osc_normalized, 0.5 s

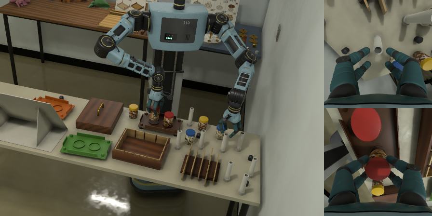R 343 -126 102, 0 0 -100, 84 -55 0, 34, tips 19 -26 131, 19 25 131, -19 24 130, -19 -25 131. L 566 227 122, -1 0 -100, -74 -67 0, 34, tips 18 25 131, 19 -25 131, -19 -25 131, -19 25 131. Base. Camera 1971 -401 1247, -81 16 -56, 13 99 9

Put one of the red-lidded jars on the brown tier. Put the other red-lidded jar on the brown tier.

[-0.004, -0.001, -0.144, 0.000, 0.000, 0.000, 0.65, -0.001, -0.009, 0.001, 0.000, 0.025, 0.013, 0.000, 0.026, 0.012, 0.000, -0.023, 0.008, -0.002, 0.002, -0.400, 0.000, 0.000, 0.000, 0.40, 0.000, 0.000, 0.000, 0.000, 0.000, 0.000, 0.000, 0.000, 0.000, 0.000, 0.000, 0.000, 0.000, 0.000, 0.000]
